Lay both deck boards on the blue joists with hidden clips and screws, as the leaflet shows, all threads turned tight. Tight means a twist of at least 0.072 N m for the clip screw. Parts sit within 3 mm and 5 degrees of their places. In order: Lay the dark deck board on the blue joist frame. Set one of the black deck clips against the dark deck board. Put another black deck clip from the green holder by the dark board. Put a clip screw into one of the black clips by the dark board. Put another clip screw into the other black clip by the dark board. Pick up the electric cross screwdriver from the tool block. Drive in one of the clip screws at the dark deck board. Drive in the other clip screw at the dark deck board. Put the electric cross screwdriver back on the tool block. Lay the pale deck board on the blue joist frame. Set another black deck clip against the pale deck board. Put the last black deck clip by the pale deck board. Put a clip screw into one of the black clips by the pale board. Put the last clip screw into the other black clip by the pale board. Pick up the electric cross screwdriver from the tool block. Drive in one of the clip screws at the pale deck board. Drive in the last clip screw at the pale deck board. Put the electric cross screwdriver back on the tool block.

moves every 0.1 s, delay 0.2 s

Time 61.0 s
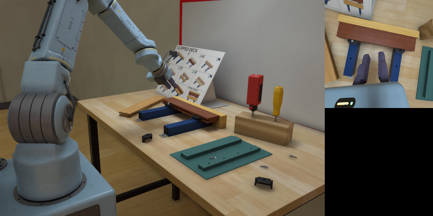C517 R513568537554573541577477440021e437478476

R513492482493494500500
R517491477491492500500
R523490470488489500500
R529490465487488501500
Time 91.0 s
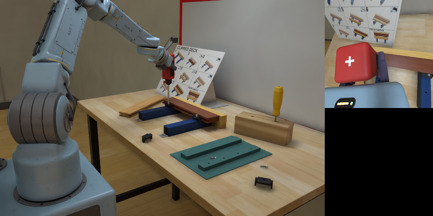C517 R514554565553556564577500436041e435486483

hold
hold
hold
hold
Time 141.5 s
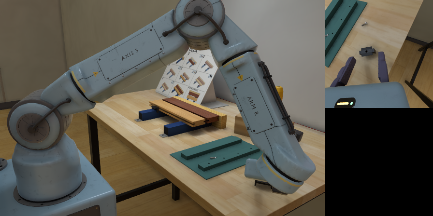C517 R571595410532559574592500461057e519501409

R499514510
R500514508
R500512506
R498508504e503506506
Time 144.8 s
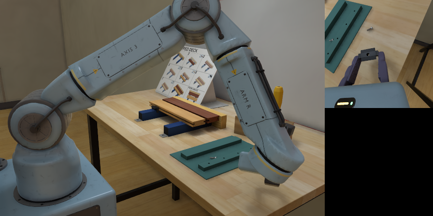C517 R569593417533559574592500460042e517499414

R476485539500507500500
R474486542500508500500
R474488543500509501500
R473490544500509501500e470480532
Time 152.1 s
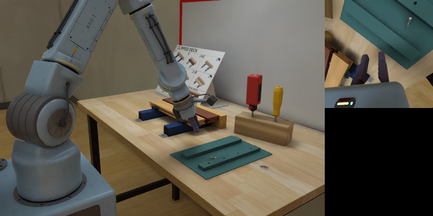C517 R529590474541591506478516404024e467473460

R507500479501514512500
R506500481501514512500
R508500480501515511500
R508500480501515511500
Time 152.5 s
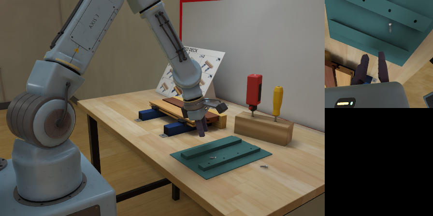C517 R532590465524597501454512412024e472474456

R506500481501513511500
R505500483501512510500
R504500487501509507500
R503500492501506505500
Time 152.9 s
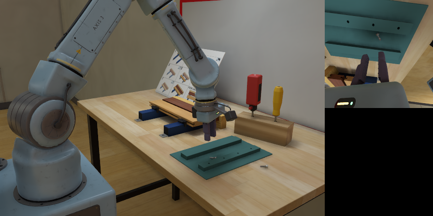C517 R535590456508600499435504424024e479476454

hold
hold
hold
hold
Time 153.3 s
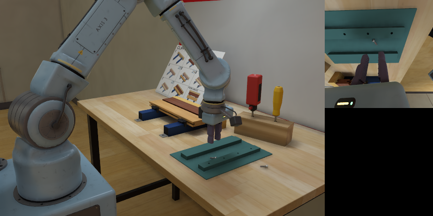C517 R536590452500600500427500431024e482477452

R500507500500501500500
R500514501500502500500
R501522501500503500500
R500526501500503500500e513516509
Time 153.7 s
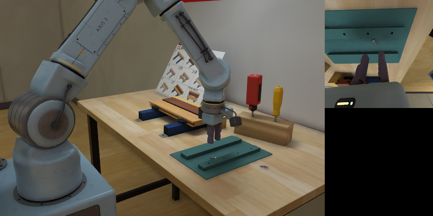C517 R536591453500600500427500432024e483478452

R500524501500502500500
R500517502
R502512500
R503509499
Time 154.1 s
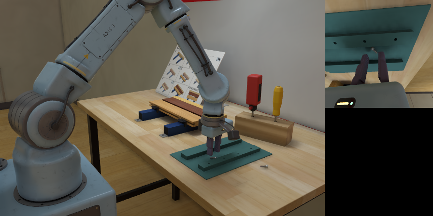C517 R536601453500600500424500435024e488484455

R504505501
R505501503
R504501503
hold
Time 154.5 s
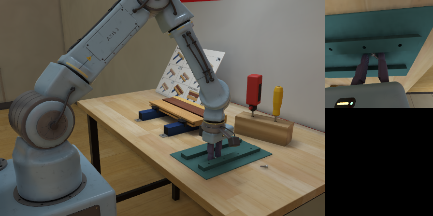C517 R537605453500600500424500435024e491486456

hold
R500501501500500500476
hold
hold
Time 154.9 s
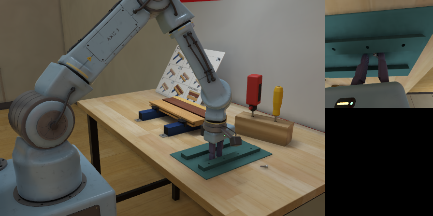C517 R538605454500600500424500435024e491487456

hold
hold
hold
hold
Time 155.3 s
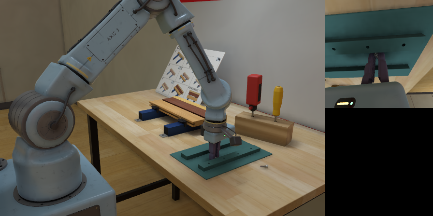C517 R538605454500600500424500435008e491487456

R500501500
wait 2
R499495501
R498489503
R497485504
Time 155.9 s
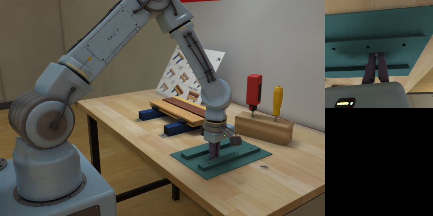C517 R538605454500600500424500435007e491487456

R497486503
R498491501
hold
hold
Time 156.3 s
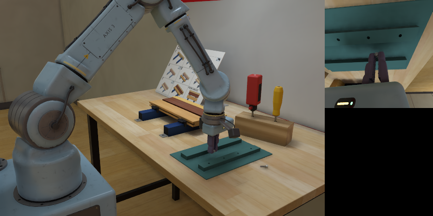C517 R537599455500600500424500435007e487483456

hold
R498497504500498500500
R496495509500495500500
R492492518500490500500
R489491526500487500500e484495509
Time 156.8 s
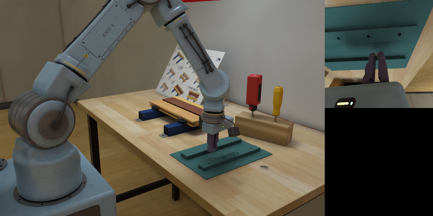C517 R537599455500600500424500435007e486483456

R485494532500484500500e484497513
R484499535500482500500
R484505536500481500500
R484510535500482500500
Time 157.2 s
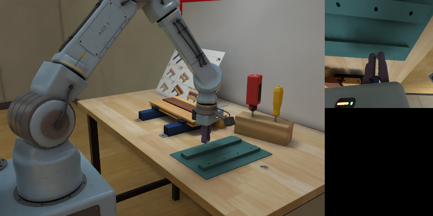C517 R532595466500600500438500421007e480481459

R486514531500483500500
R488516526500485500500e504509507
R492513518501489500500e505507504
R496508510501494500500e503505503
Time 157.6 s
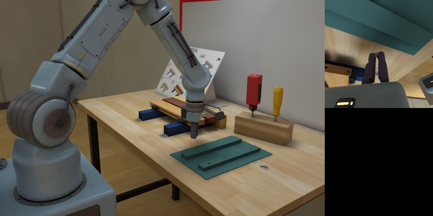C517 R525599481500600499462499407007e478483465

R498504505500497500500
hold
hold
hold
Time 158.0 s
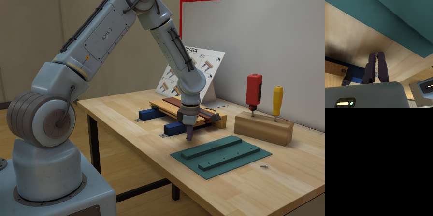C517 R523603486500600500473500404007e479486467

R500503500
R500506500
R500507500
R500506500500500500513
hold
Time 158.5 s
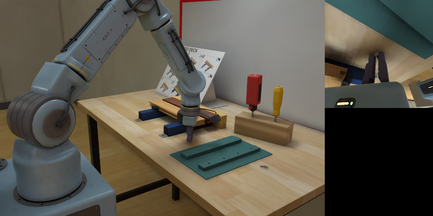C517 R523604487500600500474500404007e480487467

R500501500
hold
hold
hold
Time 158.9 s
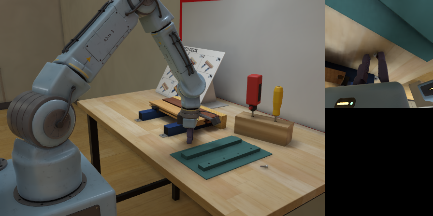C517 R523606487500600500473500404021e481488468

R499497498
R498493496
R499487496501499504500
R500484497502498509500e513491478
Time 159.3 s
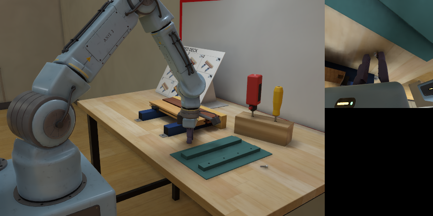C517 R523605486500600500474500404021e480487467

R502484498503497513500e522494472
R501485498503497515500e526499472
R501485499503497517500e526503473
R501485499504496517500e526506474
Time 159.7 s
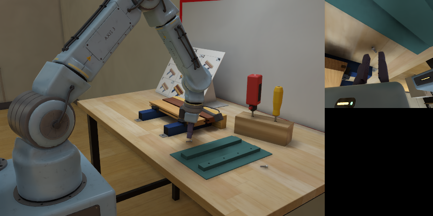C517 R523599485489599502476500403021e485484459

R501486499504497516500e524507476
R501488499503497514500e522508479
R501492499502498510500e516507485
R500495499501499506500e510505490
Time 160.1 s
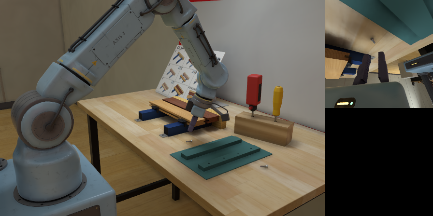C517 R523593485468594506481500402021e496486448

hold
R500499500500500501500
hold
hold
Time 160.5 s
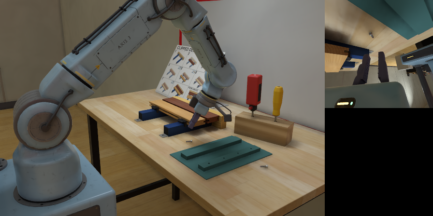C517 R523590484456589507484500401021e500488443

R500506501500499500500
R500512501500498500500e509509499
R500520502500497500500e516515495
R501525502500496500500e519519494
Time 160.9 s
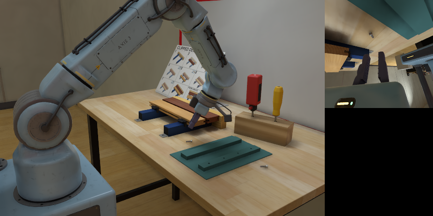C517 R523591484455589507484500401021e501488444

R501522502500497500500e516517496
R500515501500498500500e510512497
hold
R500502500
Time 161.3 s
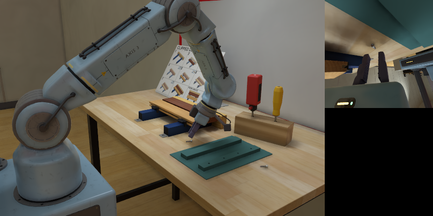C517 R523600485455589504489500401021e508496442

hold
hold
R500503501
R499506502e505505498
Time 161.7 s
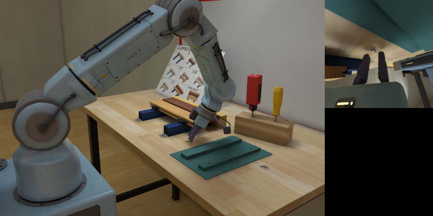C517 R523602485455589504490500400021e509497442

R499508502e508508496
R500508502e507507496
R500505504
R501502505
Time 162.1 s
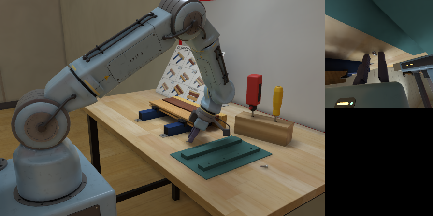C517 R523604486455589504490500400021e511499441

hold
hold
R500501501500500500480
hold
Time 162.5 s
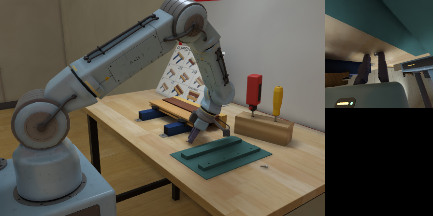C517 R523605487455589504490500400020e512500441

hold
hold
hold
hold
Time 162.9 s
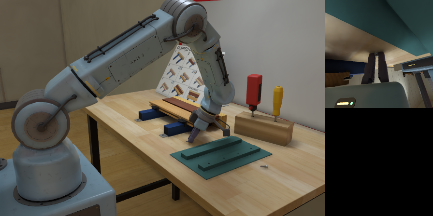C517 R523605487455589504490500400008e512501441

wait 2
R499498500
R499493500
R500485499
R500481499
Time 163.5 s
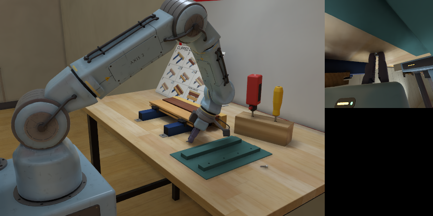C517 R523605487455589504490500400007e512500441

R500484499
R500489500
R500495500
R500498500
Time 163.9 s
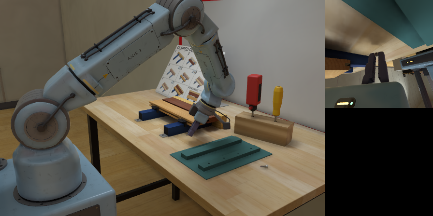C517 R523599487455589504490500400007e509496439

hold
hold
R499498503501499498500
R497496506502498495500
R493493512502497491500
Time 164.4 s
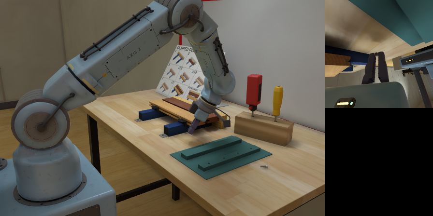C517 R523597487455589504490500400007e509495439

R490490517503495488500
R487488522503494485500
R486488523504494484500
R486489525504494484500
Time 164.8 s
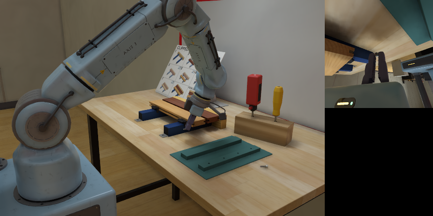C517 R520594492466594505495504400007e503490441

R486490525504494484500
R485491526504493483500
R486491526504493483500
R486492526504494483500
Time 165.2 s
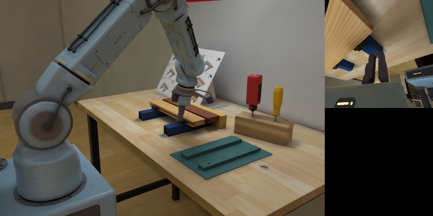C517 R515589501485599508505509400007e491481448

R485494527504494483500
R484495527504494483500
R485496527504494484500
R486497525504494485500
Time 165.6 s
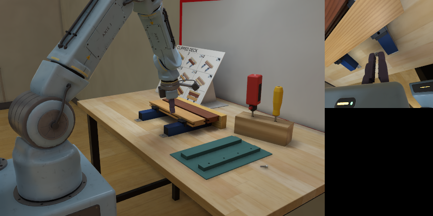C517 R509586513510599513517512402007e476476457

R487498523504494485500
R487498522503495486500
R487499522503495487500
R488501521503495487500
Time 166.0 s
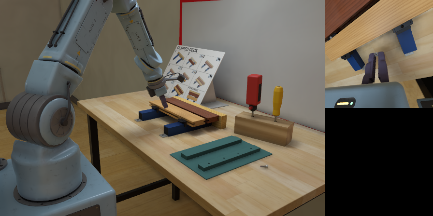C517 R502584525533592522530512405007e458476468

R488501520503495487500
R488501521503495486500
R487502522503495486500
R485504524504495485500
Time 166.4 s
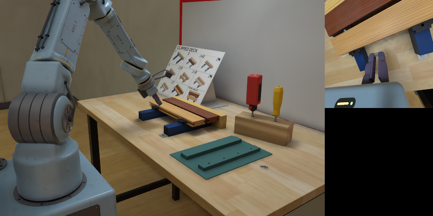C517 R497584534548583529539509409007e436481479

R486505525504494484500
R486506524503494485500
R488506520503495487500
R492505514503497490500
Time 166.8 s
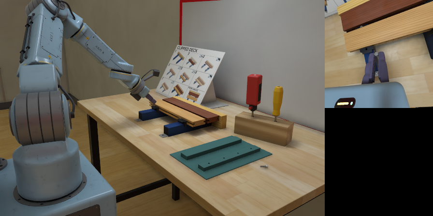C517 R491585545562569538548505412007e407498490

R495503507502498494500
hold
R500501500
hold
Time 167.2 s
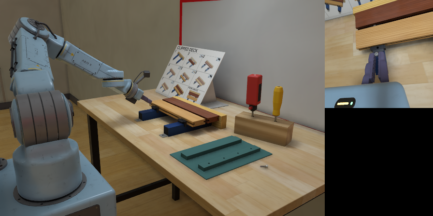C517 R487587551569558544553500415007e391515493

hold
R500500500
hold
R502500501
R507501504
R511501507
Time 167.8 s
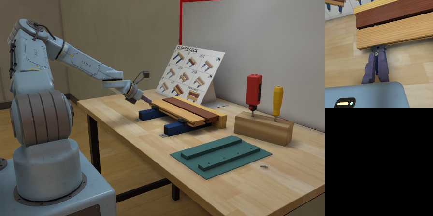C517 R487587551569558544553500415007e391516493

R512502508
R510502506
R506503504
R502503501
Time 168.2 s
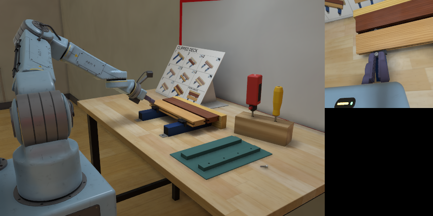C517 R491588554569558543553500415007e396516495

hold
hold
hold
R500501501
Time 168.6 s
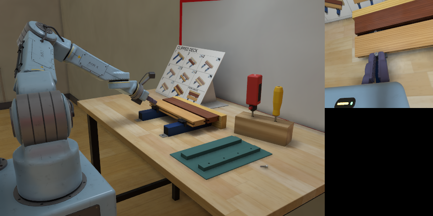C517 R493589555569558544553500415007e397517496

R500503501
R500504500
R500503500
R500503500
R500503500
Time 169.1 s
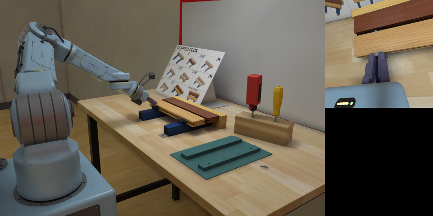C517 R493590555569558544553500415007e397518497

R500502500
hold
hold
R500501500
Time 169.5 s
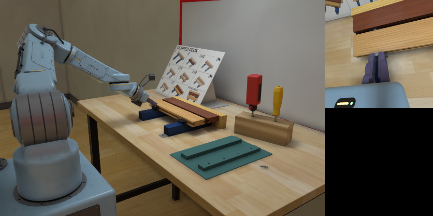C517 R493591555569558544553500415007e397519497

R500502500500500500510
R500502500
hold
hold
hold
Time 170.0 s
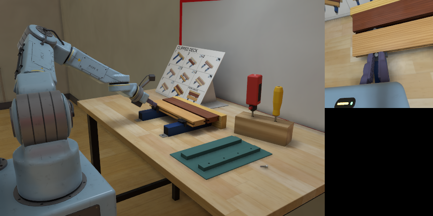C517 R493592555569558544553500415015e396520497

R500498498
R500495496
R495490493
R491486490
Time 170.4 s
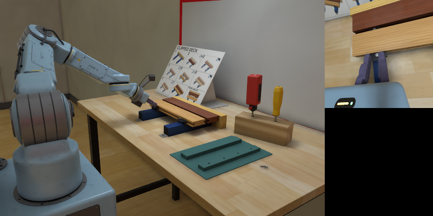C517 R493591554569558544553500415018e396520497

R490487491
R493491494
R496496497
hold
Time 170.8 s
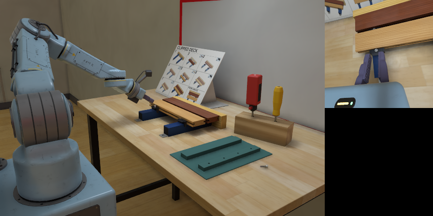C517 R489586551569558544554500416018e393515494

R500500500
hold
R501499499500500500503
R503497496500500502500
R507494491501499505500
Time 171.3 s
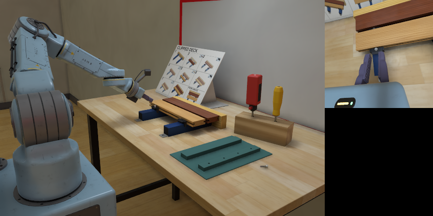C517 R489585550569558544553500415018e392514493

R515489483502498509500
R522485475503498513500e546450487
R527483468504498517500e561441480
R530484464504499518500e568444473
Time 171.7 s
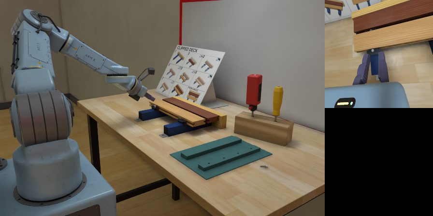C517 R492583546564562546554505416021e398506491

R530486463504500518500e570451469
R531488463505500517500e565461467
R531489462505501517500e561469466
R532491460504502517500e558476465
